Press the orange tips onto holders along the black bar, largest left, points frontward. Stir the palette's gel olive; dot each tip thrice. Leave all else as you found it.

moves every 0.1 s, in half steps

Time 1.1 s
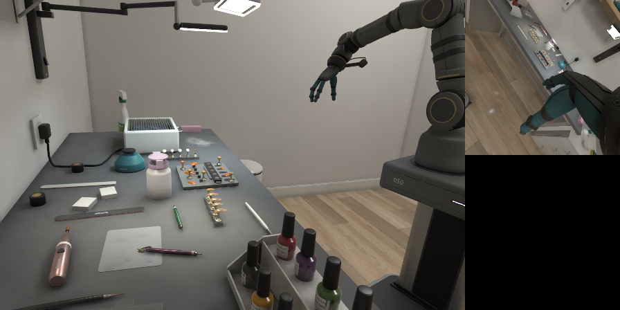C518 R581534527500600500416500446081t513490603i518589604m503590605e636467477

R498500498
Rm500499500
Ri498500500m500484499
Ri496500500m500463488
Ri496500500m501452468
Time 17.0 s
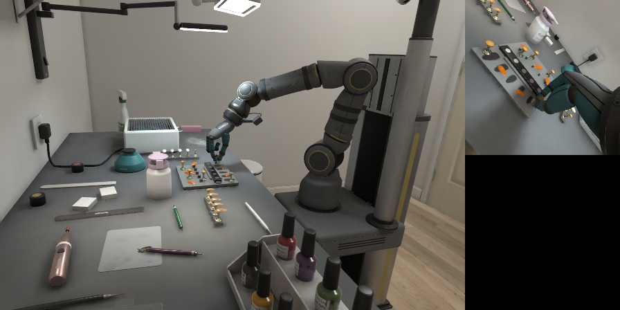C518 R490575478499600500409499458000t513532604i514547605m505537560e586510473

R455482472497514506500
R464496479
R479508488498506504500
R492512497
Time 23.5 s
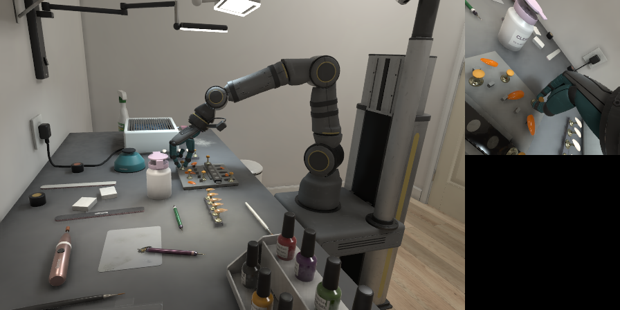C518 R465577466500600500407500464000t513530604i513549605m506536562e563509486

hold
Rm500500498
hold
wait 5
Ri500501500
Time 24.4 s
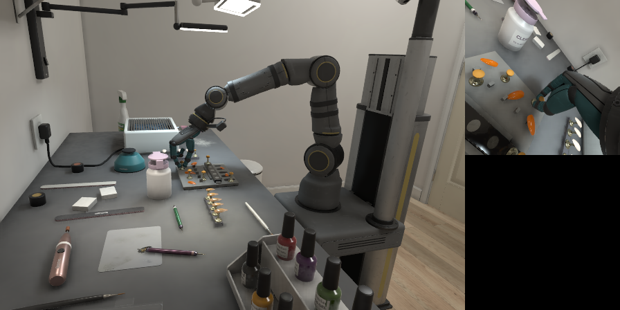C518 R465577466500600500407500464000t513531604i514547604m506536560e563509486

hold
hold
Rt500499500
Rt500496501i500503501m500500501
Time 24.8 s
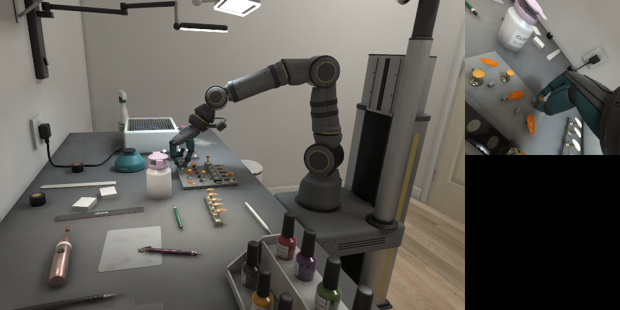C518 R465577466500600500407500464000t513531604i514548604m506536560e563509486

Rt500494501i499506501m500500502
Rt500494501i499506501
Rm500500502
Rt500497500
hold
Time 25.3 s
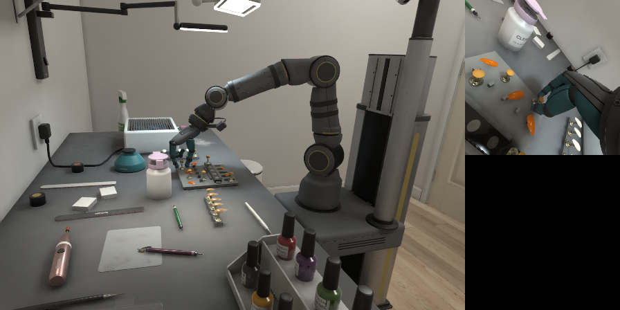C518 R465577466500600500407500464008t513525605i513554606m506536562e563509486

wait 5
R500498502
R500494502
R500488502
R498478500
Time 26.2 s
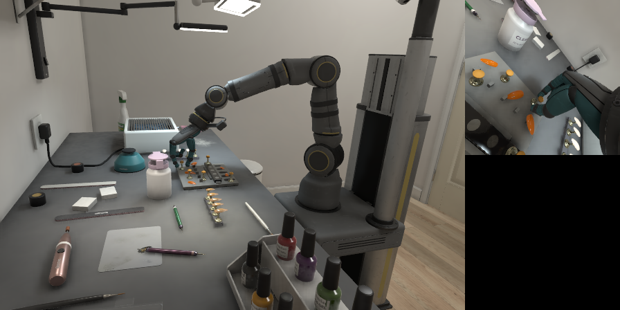C518 R465577466500600500407500464009t513524605i513554606m506536562e564509485

R498470504
R495466510
R493470515
hold
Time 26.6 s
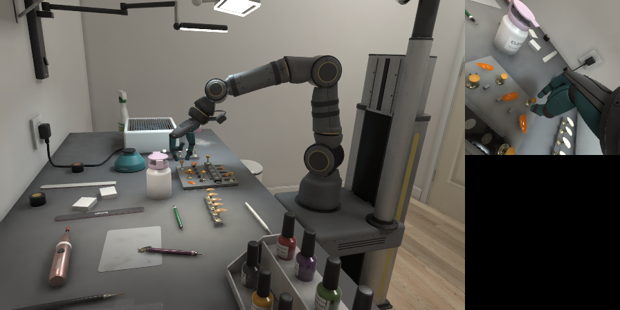C518 R465572467500600500407500464009t513524605i513554606m506536562e565509485

hold
R500498502
hold
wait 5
R501504494
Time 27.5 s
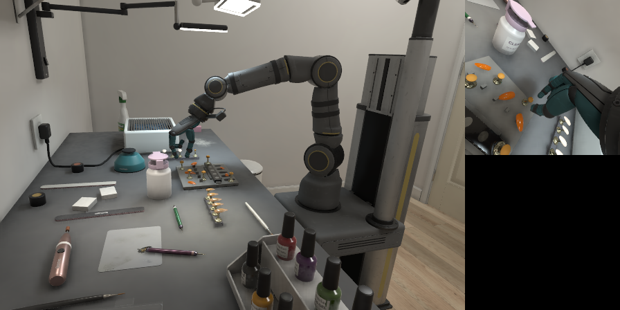C518 R465571468500600500407500464009t513524605i513554606m506536562e565509485

R503510488
R503520486
R501526492
R500528496
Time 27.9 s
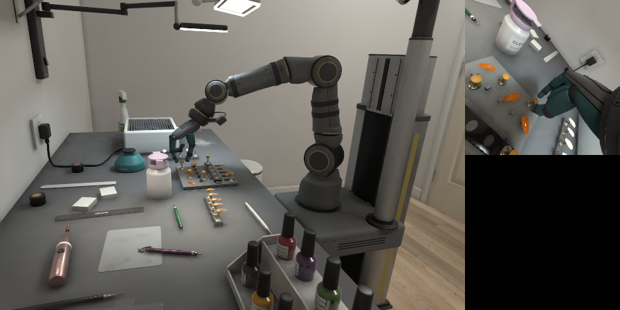C518 R465573466500600500407500464009t513524605i513554606m506536562e564509485

R500526500
R500520500
R500514500
hold
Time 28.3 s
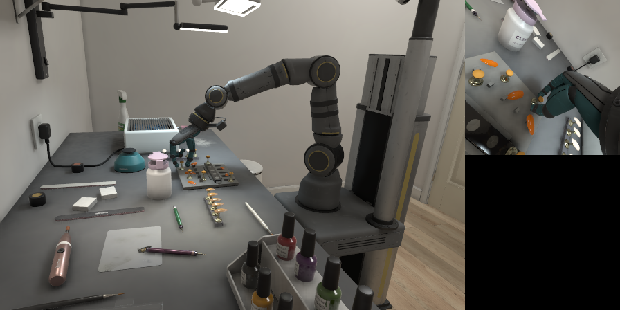C518 R465577466500600500407500464009t513524605i513554606m506536562e564509485

hold
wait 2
R498500502t500506500i501494500
hold
Rt500506500i501494500
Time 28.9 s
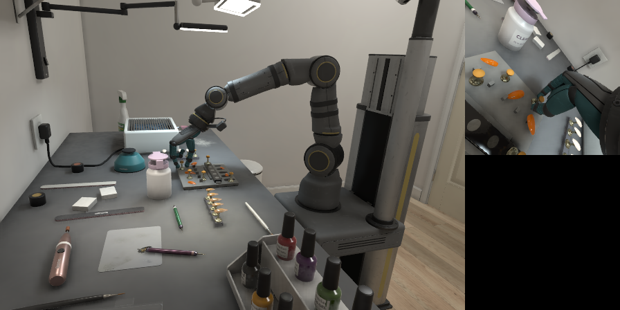C518 R465577466500600500407500464004t513527605i513551606m506536562e563509485

Rt500502499i500497499
Rt500503499i500496499m500500499
Rt500502499i500498499m499500500
Rt500502500i500497500m500500499
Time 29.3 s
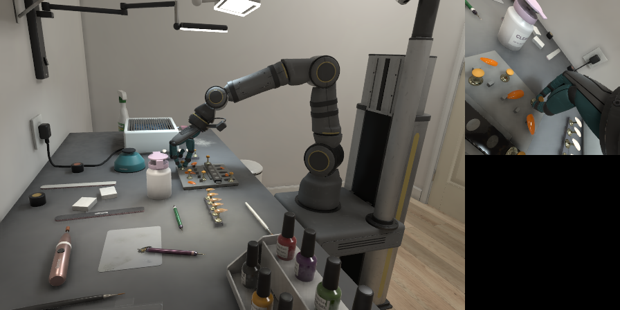C518 R465577466500600500407500464000t513531604i514546605m506536562e563509486

R500500500t500502500m500500498
hold
Rm500500498
Rt500503499i500497499
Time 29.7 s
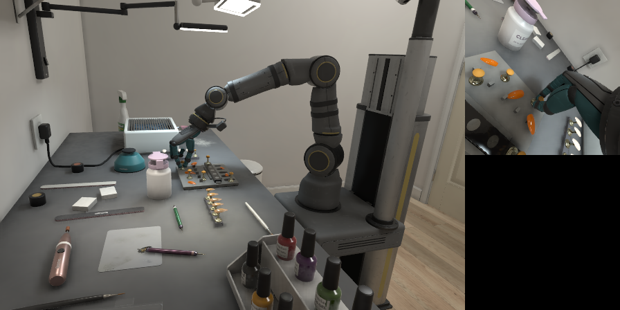C518 R465577466500600500407500464000t513531604i514546606m506536560e563509485

Rt500502499i500498499
Rt500501500
R498496500i500499500
R502488500t500502500i500498500
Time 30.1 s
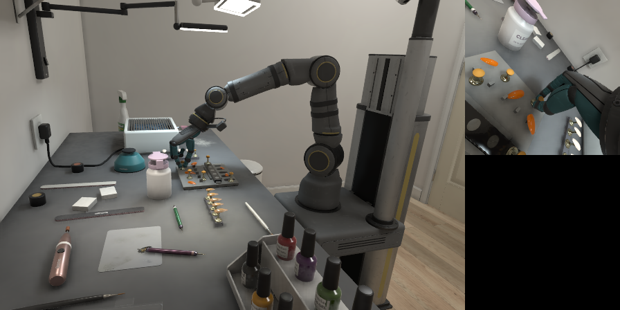C518 R465577466500600500407500464000t513531604i514546605m505536560e563509485

R514478501500502500500t500503499i500498499
R534468503500504502500
R569474504500508502500e583498438
R595484505498512504500t500501500i500498500
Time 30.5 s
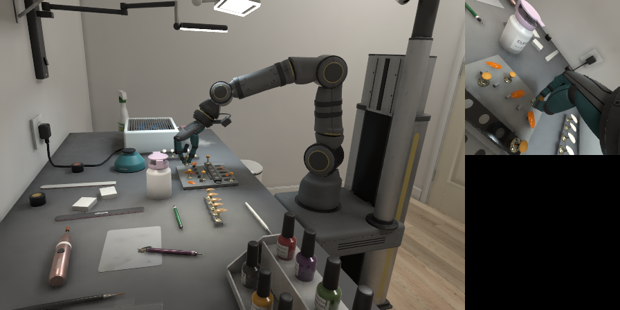C518 R470573466499600500406499465000t513532604i514546605m505536560e570508481

R601494505498512504500t500502500i500497500
R589500504498510504500
R557506505
R530512503500504500500
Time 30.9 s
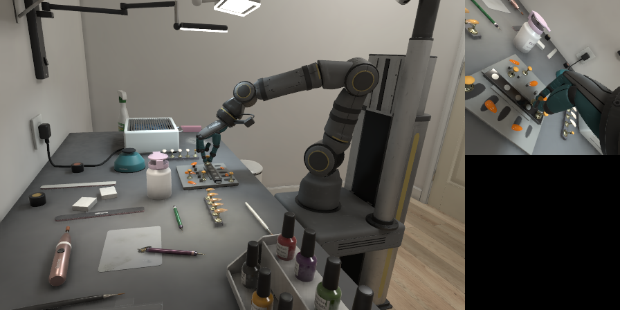C518 R484573467496600499404496471000t513531605i514546606m505536560e587511471

R508514501i500498499
R500514500
R498510500t500502499i500499499m500500501
hold
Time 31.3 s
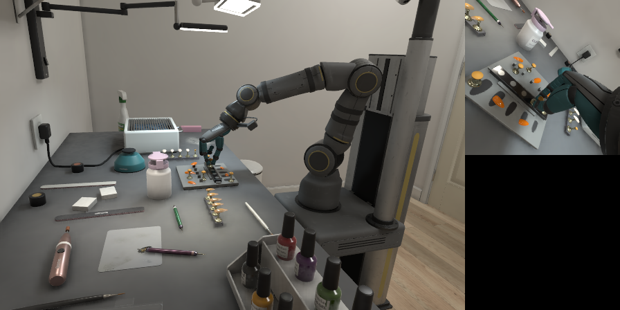C518 R486575467496600499404496472000t513531605i514546606m505536560e587511470

Rt501501500
hold
Rt501502500
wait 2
Rt500501500i500499500
Rt500499500i500499500
Ri500501500
Rt500498500i500502500
Rt500497500i500503500
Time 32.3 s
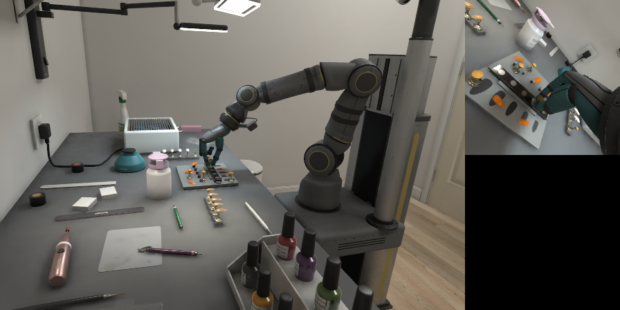C518 R486575467496600499404496472000t513530605i514547605m505536560e587511470

Rt500496500i499504500
Rt500494500i499507500m500500501
hold
Rm500500501
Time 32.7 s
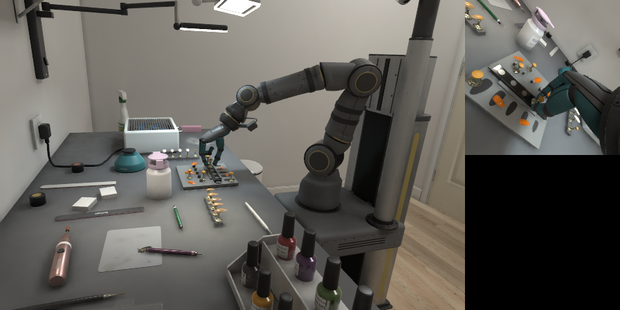C518 R486575467496600499404496472007t513525605i513553605m505537561e587511470

Rm500500501
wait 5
R498496500
R498488500
R500478500
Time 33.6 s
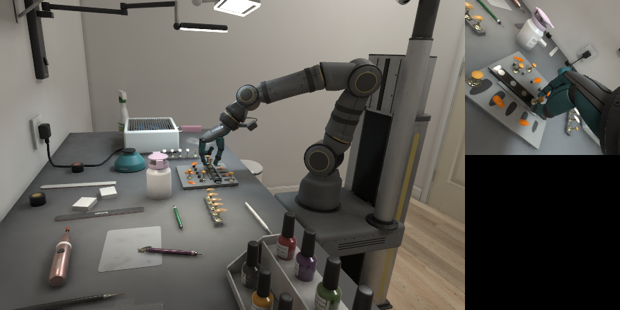C518 R486575467496600499404496472009t513524605i513554605m505537562e587511470

R500464500
R498450500
R485452487500492500500
R465468465500476498500
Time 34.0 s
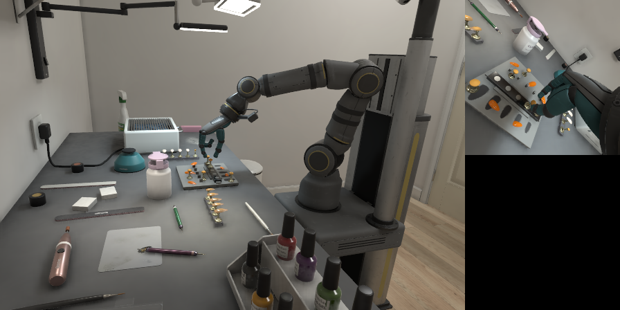C518 R485568467496600499404496471009t513524605i513554605m505537562e588511470

R444494441502462496500
R431514426501454494500
R431524428502456496500
R442524439502462496500
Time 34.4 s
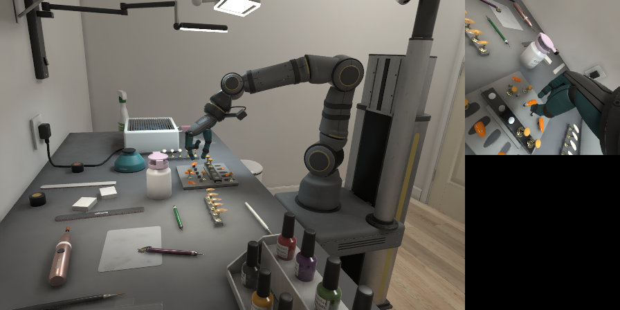C518 R476568456499600500413500451009t513524605i513554605m505537562e575508478

R460518457500472498500
hold
hold
hold
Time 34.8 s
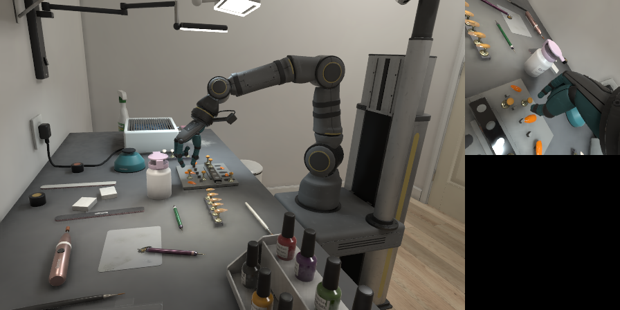C518 R471571451501600500419501441009t513524605i513554605m505537562e566509483

R498500500
R498500500
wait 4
R503504494
R507510489
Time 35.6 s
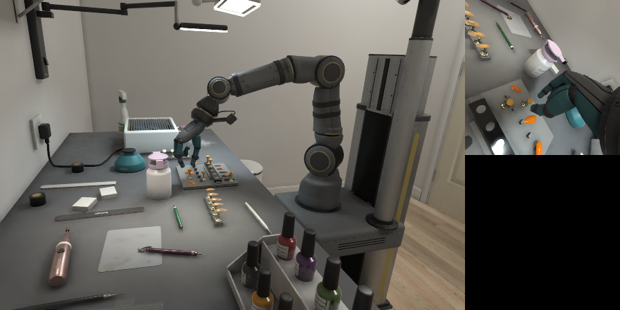C518 R471571451500600500419500441009t513524605i513554605m505537562e566509483

R509520489
R505526493
R502530498
R500528500
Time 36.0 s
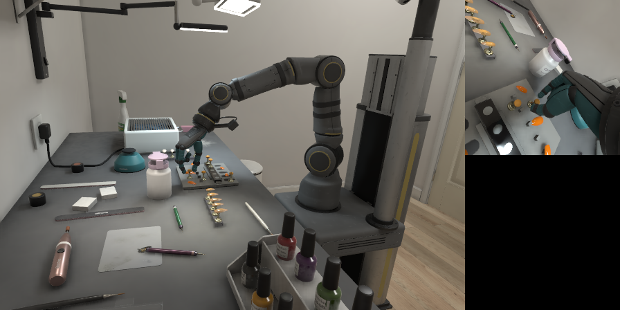C518 R472575449500600500419500441009t513524605i513554605m505537562e566509483

R498522500
hold
R498506502
hold
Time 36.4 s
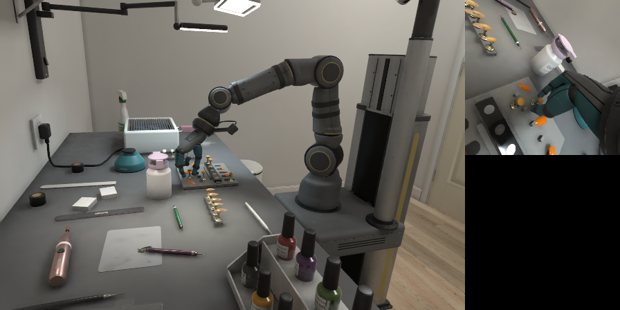C518 R472577449500600500419500441009t513524605i513554605m505537562e565509483

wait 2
R500500500t500504500i500497500
Rt500507500i501495500
Ri501495500
Ri501496500
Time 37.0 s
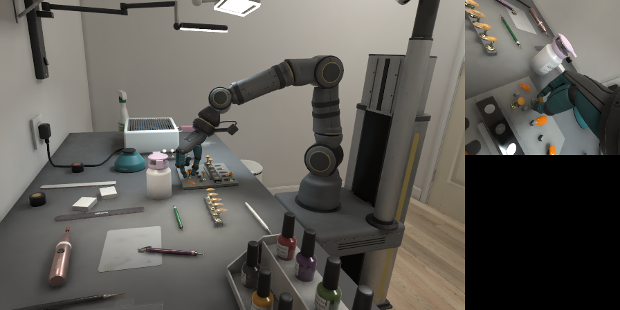C518 R472577449500600500419500441002t513529605i513551606m505537562e565509483

Rt500504499i500496499m500500499
Rt500502500i500498500m499500500
Rt500503499i500497499
Rm500500499
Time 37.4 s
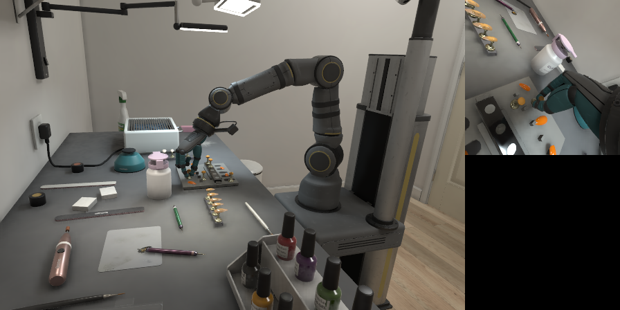C518 R472577449500600500419500441000t513532605i514547605m505537562e565509483

Rt500503499m500500498
hold
Rm500500498
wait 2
R498494500
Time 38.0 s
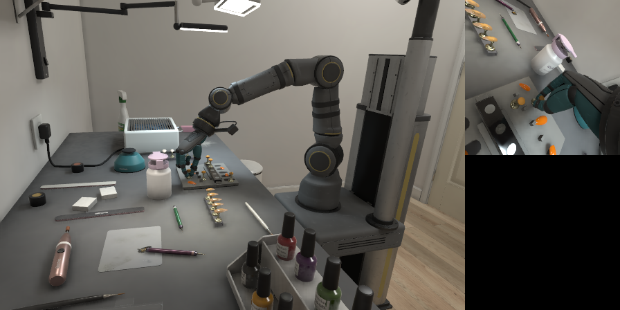C518 R472577449500600500419500441000t513533604i514547605m505537559e565509483

R500488502
R510478503500504502500
R527470508500508502500
R555474513498516504500
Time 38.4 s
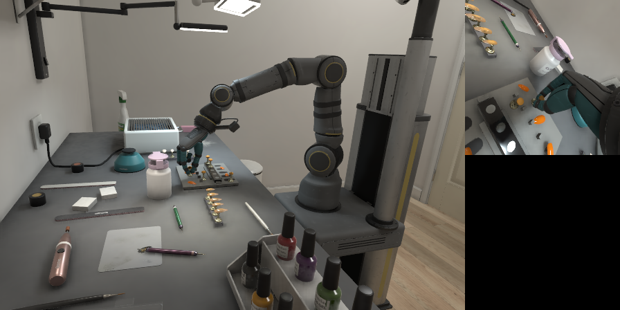C518 R474575450500600500418500442000t513533604i514547605m505537559e568508482

R580484521496524504500e616510429
R586494522496526504500
R576500519496522504500
R549506514498514502500
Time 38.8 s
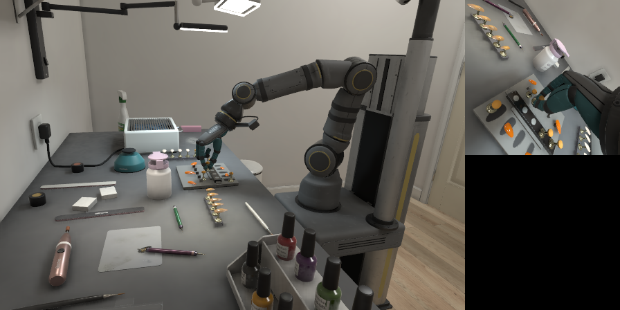C518 R485573453497600499412496452000t513533604i514547605m505537559e586511472

R525512506
R506514503
R500514502
hold
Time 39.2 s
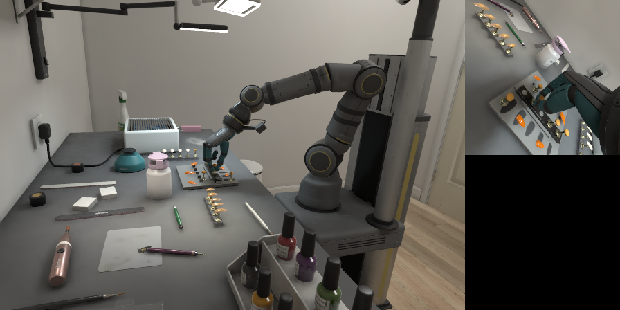C518 R490575454496600498410495456000t513533604i514547605m505537559e590512470

R498506500
hold
R498502500
hold
hold
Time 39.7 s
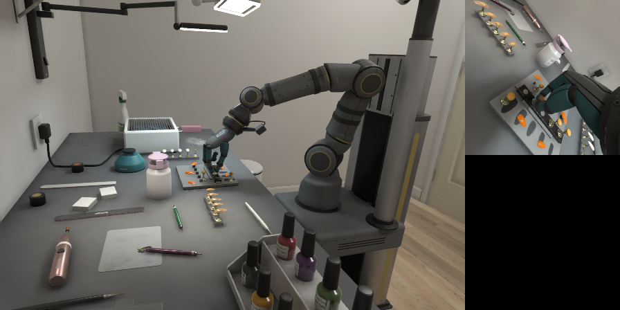C518 R490575454496600498410496456000t513532604i514547605m505537559e590512470

Rt500501500i500499500
Rt500499500i500499500
Ri500501500
Rt500498500i500502500
Rt500497500i500503500
Rt500497500i499504500
Rt500494500i499505500m500500501
Ri499505500m500500502
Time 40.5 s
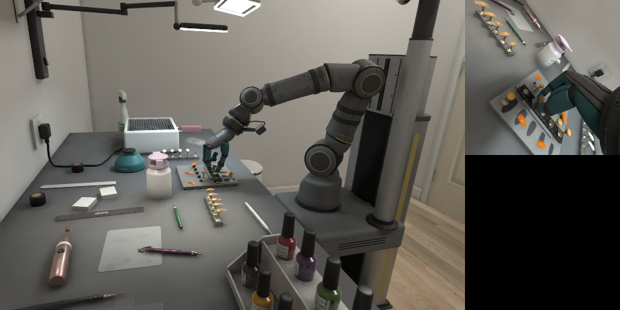C518 R490575454496600498410496456003t513529604i513551605m505537559e590512470

Rt500496500
Rm500500502
hold
Rt500499500
hold
Re499498510
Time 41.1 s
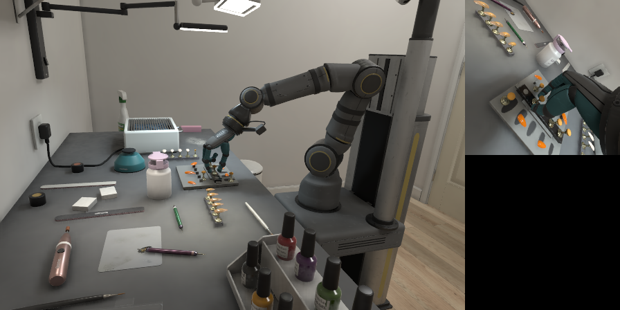C518 R490575454496600498410496456008t512525604i513554605m505537562e590512470

Re500496518
R498498500
R498494500
R498488500
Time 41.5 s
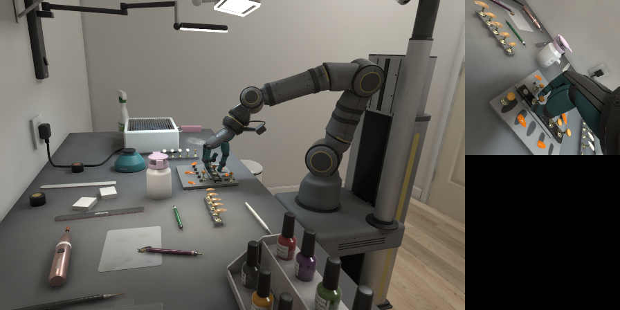C518 R490575454496600498411496456009t512524604i513554605m505537562e589511473

R500478500
R500466502
R500452500
R512454495502500498500
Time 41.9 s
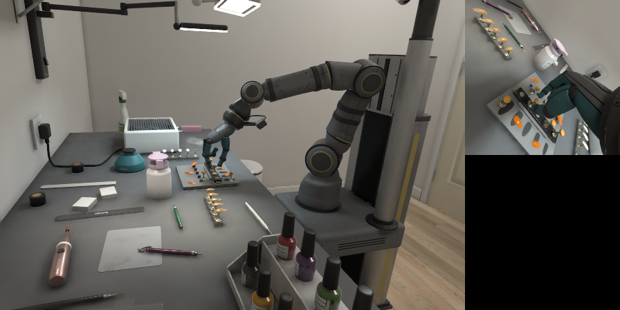C518 R490570454496600498411496456009t512524604i513554605m505537562e591512472

R535476483502500496500
R554504473503500494500e546514498
R558522471503500494500e545512508
R544524478e531508515
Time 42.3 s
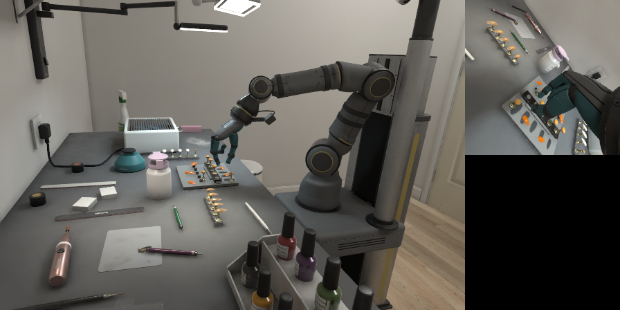C518 R495568451498600499410498456009t512524604i513554605m505537562e597514471

R525516488502500496500e517504513
hold
hold
hold
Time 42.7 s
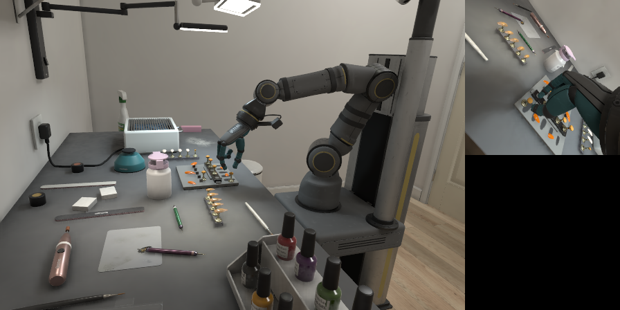C518 R500571449500600501410500456009t512524604i513554605m505537562e599514473

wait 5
R501504494
R505508488
R505518488
R503526492
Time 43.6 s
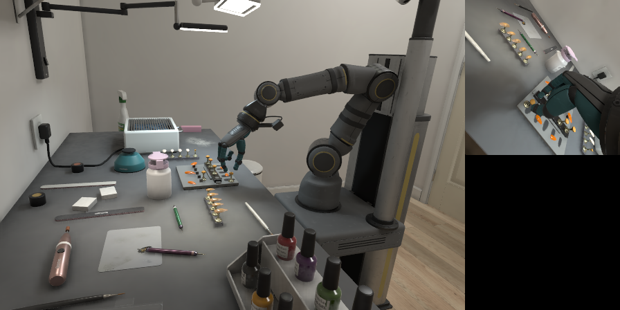C518 R501572447500600501410500456009t512524604i513554605m505537562e599514473

R500530498
R498528500
R498520500
R498514500
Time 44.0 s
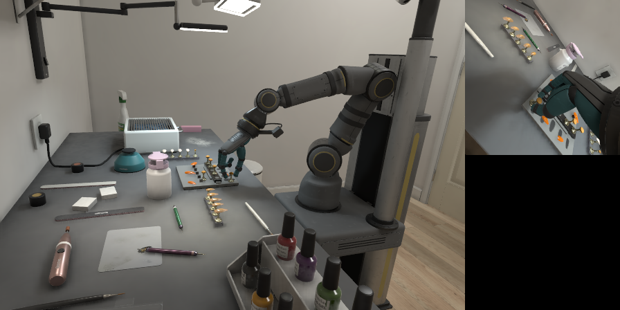C518 R501576447500600501410500456009t512524604i513554605m505537562e599514473

hold
hold
hold
hold
Rt500504500i500496500
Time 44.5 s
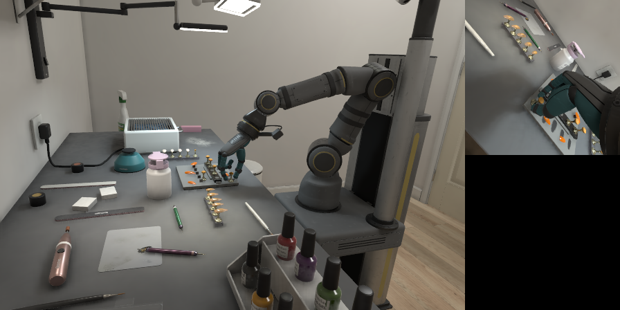C518 R501577447500600501410500456009t512524604i513554605m505537562e598514473

hold
Rt500504500
Rt500504500i500496500
Rt500504500i500496500
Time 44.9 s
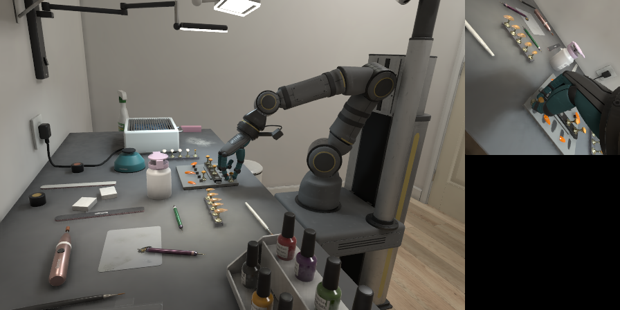C518 R501577447500600501410500456003t513528604i513550605m505537562e598514473

Rt500502500i500498500
Ri500499500
Rt500502499i500498499
Rm500500499
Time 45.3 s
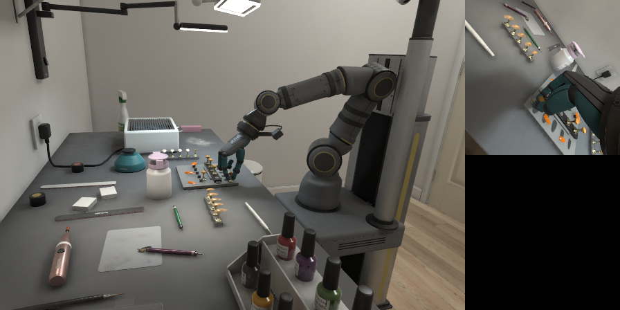C518 R501577447500600501410500456000t513531604i514547605m505537562e598514473

Rt500501500i500499500m500500501
Rt500501500i500499500m500500499
Rm500500498
hold
Rm500500498
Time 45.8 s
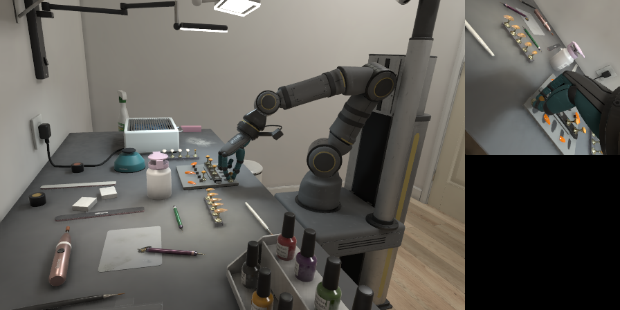C518 R501577447500600501410500456000t513532604i514547605m505537560e598514473

hold
R500494502
R496490502
R482480502498504502500
R466476501496510504500
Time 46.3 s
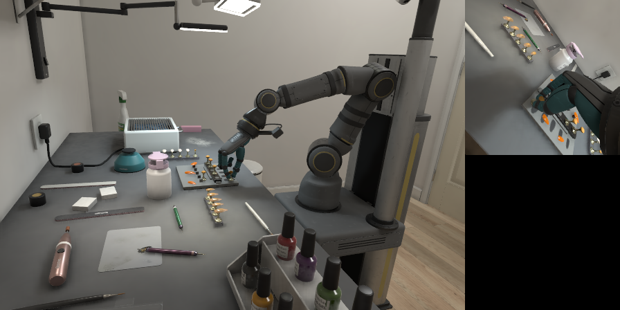C518 R500576447500600500410500456000t513532604i514547605m505537560e598514473

R450476501497514506500
R446484501497514506500
R458496502499510506500
R476508502498506504500
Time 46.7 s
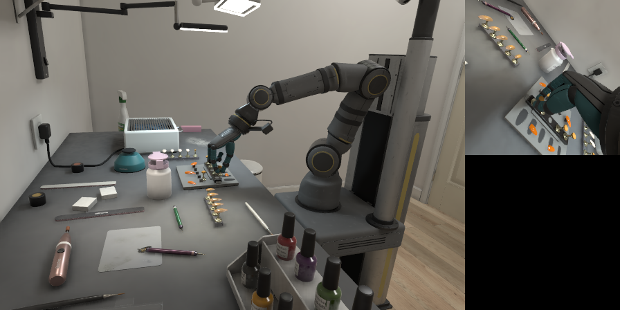C518 R493573447497600499407497463000t513532604i514547605m505537560e593512472

R490512501
R496512500
R498508500
R500506500
